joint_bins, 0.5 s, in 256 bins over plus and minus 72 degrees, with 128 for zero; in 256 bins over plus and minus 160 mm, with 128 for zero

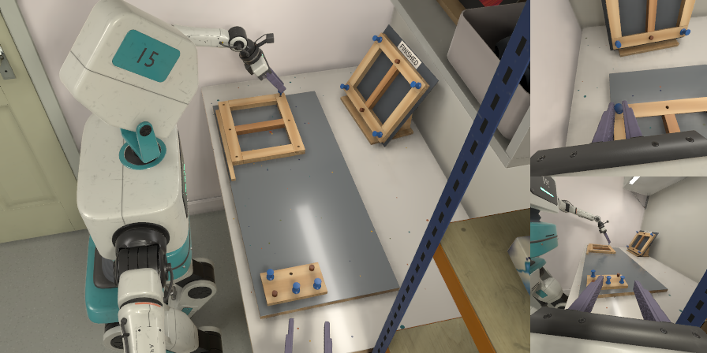R joints -2 91 -29 91 -2 70 -119, 389 -322 128, 25 95 -21, 97 -25 0, 70. L joints 64 94 -74 94 -90 46 6, 489 578 84, 56 2 -83, 9 -99 4, 18. Torso joints 320. Base. Camera 213 -773 1230, 10 63 -77, 99 -16 0

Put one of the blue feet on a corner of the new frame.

128 128 128 128 127 128 129 139 125 127 125 127 128 122 127 0 128 128 128 128
